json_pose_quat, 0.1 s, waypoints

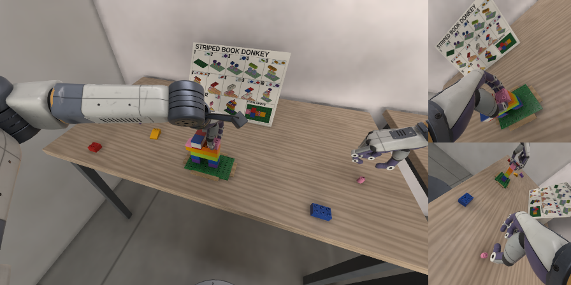R 416 -461 841, 0 0 -100, 35 94 0, 18, tips 17 23 106, 17 70 108, 6 43 74, -10 40 66, -22 39 59. L 503 -16 872, 1 -2 -100, -93 37 -2, 25, tips 15 -25 124, 24 -66 126, 6 -66 125, -10 -42 56, -22 -42 51. Base. Head -2 46. Camera 129 -3 1246, 70 -2 -71, -3 -100 0
{"right": {"position": [0.416, -0.461, 0.841], "rotation": [0.000, 0.176, 0.984, 0.001], "gripper": 0.018, "thumb": [0.017, 0.023, 0.106], "index": [0.017, 0.070, 0.108], "middle": [0.006, 0.043, 0.074], "ring": [-0.010, 0.040, 0.066], "little": [-0.022, 0.039, 0.059]}, "left": {"position": [0.503, -0.016, 0.872], "rotation": [0.002, 0.563, -0.827, 0.012], "gripper": 0.025, "thumb": [0.015, -0.025, 0.124], "index": [0.024, -0.066, 0.126], "middle": [0.006, -0.066, 0.125], "ring": [-0.010, -0.042, 0.056], "little": [-0.022, -0.042, 0.051]}, "base": [0.000, 0.000, 0.000], "head": [-0.034, 0.796]}

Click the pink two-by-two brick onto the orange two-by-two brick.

{"right": {"position": [0.418, -0.460, 0.841], "rotation": [-0.003, 0.174, 0.985, 0.000], "index": [0.017, 0.070, 0.107], "middle": [0.006, 0.043, 0.075], "ring": [-0.010, 0.040, 0.065], "little": [-0.021, 0.039, 0.059]}, "left": {"position": [0.503, -0.016, 0.862], "rotation": [0.004, 0.563, -0.827, 0.009], "gripper": 0.011, "thumb": [0.018, -0.057, 0.113], "index": [0.021, -0.049, 0.120], "middle": [0.005, -0.051, 0.119], "ring": [-0.011, -0.042, 0.056]}, "head": [-0.040, 0.795]}
